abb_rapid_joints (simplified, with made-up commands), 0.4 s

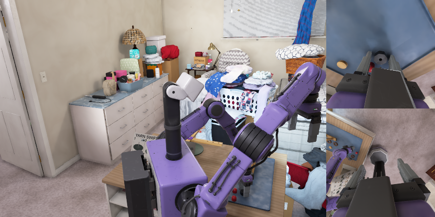R joints 153 9 44 54 27 -140 83, 497 -132 1338, 0 0 -100, 0 -100 0, 94. L joints 128 2 7 103 -9 -30 21, 482 213 823, 0 0 -100, -7 -100 0, 52. Torso joints 752. Base. Camera -139 -860 1770, 17 92 -34, 98 -20 -6
T_ROB_R: MoveAbsJ [152.7,9.1,43.8,54.4,27.4,-139.6,83.0], v10, fine, tool0;
T_ROB_R: g_MoveTo 94.0;
T_ROB_L: MoveAbsJ [127.7,2.4,7.0,103.4,-9.3,-29.5,21.1], v10, fine, tool0;
T_ROB_L: g_MoveTo 51.9;
Set_torso [752.1];
Set_base [0.0,0.0,0.0];

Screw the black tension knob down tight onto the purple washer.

T_ROB_L: MoveAbsJ [127.7,2.4,6.9,103.5,-9.4,-29.4,21.0], v10, fine, tool0;
T_ROB_L: g_MoveTo 20.9;
